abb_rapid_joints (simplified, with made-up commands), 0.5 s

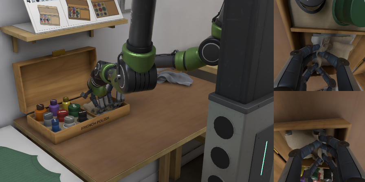R joints -22 8 71 -13 -31 -150, 565 -18 864, 12 17 -98, -99 -6 -14, 0, tips 0 -4 141, 12 7 145, -12 6 144. L joints -20 5 75 -19 -33 -142, 560 55 864, 14 -16 -98, 99 6 14, 0, tips 0 6 143, 12 -6 145, -12 -7 145. Torso joints 802. Base. Camera -586 820 1527, 70 -60 -39, -65 -76 1
T_ROB_R: MoveAbsJ [-22.5,7.9,70.9,-13.5,-31.1,-149.8], v10, fine, tool0;
T_ROB_R: g_MoveTo 0.0;
T_ROB_R: Set_thumb [0.0,-4.5,140.5];
T_ROB_R: Set_index [11.5,7.3,144.6];
T_ROB_R: Set_middle [-11.5,6.2,143.7];
T_ROB_L: MoveAbsJ [-19.7,4.8,74.6,-18.8,-32.9,-142.1], v10, fine, tool0;
T_ROB_L: g_MoveTo 0.0;
T_ROB_L: Set_thumb [0.0,5.6,143.0];
T_ROB_L: Set_index [11.5,-6.4,145.1];
T_ROB_L: Set_middle [-11.5,-6.8,145.4];
Set_torso [802.1];
Set_base [0.0,0.0,0.0];

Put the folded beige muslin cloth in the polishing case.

T_ROB_R: MoveAbsJ [-22.5,7.8,70.9,-13.1,-31.6,-150.0], v10, fine, tool0;
T_ROB_R: Set_thumb [0.0,5.5,136.1];
T_ROB_R: Set_index [11.5,-3.7,140.1];
T_ROB_R: Set_middle [-11.5,-2.2,140.2];
T_ROB_L: MoveAbsJ [-19.6,4.9,74.6,-17.8,-33.8,-143.1], v10, fine, tool0;
T_ROB_L: Set_thumb [0.0,8.0,143.8];
T_ROB_L: Set_index [11.5,-8.1,145.3];
T_ROB_L: Set_middle [-11.5,-8.1,145.8];
Set_base [0.0,-0.1,0.0];
